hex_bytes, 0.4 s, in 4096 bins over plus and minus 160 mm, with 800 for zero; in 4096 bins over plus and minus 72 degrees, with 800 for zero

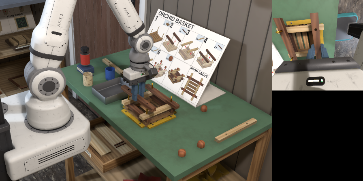R 31 732 1145, -1 100 -1, -80 -1 -60, 19. Base. Camera 828, 2 53 85, 100 -3 0

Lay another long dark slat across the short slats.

8037FB968800800800FEE800800800
